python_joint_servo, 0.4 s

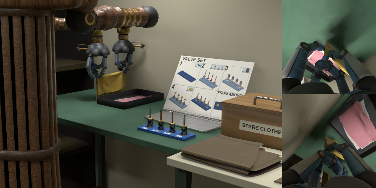R joints 37 90 -96 68 92 -84 -114, 846 -301 987, 1 0 -100, -82 57 -1, 0, tips 0 35 115, 10 0 178, 0 -7 140, -10 0 178. L joints 1 84 -88 76 83 -91 -49, 678 -185 985, 0 0 -100, 57 82 0, 0, tips 0 8 178, 37 0 178, 0 -11 179, 26 0 114. Torso joints 337. Base. Camera -1744 -708 1377, 97 11 -20, 12 -99 0
right.servo_j([0.638, 1.576, -1.676, 1.184, 1.603, -1.468, -1.993])
right.gripper.move(0.000)
right.move_thumb(0.000, 0.035, 0.115)
right.move_index(0.010, 0.000, 0.178)
right.move_middle(0.000, -0.007, 0.140)
right.move_ring(-0.010, 0.000, 0.178)
left.servo_j([0.014, 1.468, -1.531, 1.329, 1.456, -1.583, -0.863])
left.gripper.move(0.000)
left.move_thumb(0.000, 0.008, 0.178)
left.move_index(0.037, 0.000, 0.178)
left.move_middle(0.000, -0.011, 0.179)
left.move_ring(0.026, 0.000, 0.114)
torso.move(0.337)
base.move(0.000, 0.000, 0.000)

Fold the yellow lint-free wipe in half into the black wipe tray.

right.servo_j([0.710, 1.570, -1.695, 1.252, 1.599, -1.447, -1.997])
right.move_thumb(0.000, 0.035, 0.122)
right.move_index(0.005, 0.000, 0.176)
right.move_middle(0.000, -0.013, 0.130)
right.move_ring(-0.005, 0.000, 0.176)
left.servo_j([-0.037, 1.452, -1.539, 1.319, 1.441, -1.567, -0.822])
left.move_thumb(0.000, 0.005, 0.176)
left.move_index(0.038, 0.001, 0.179)
left.move_middle(0.000, -0.005, 0.175)
torso.move(0.340)
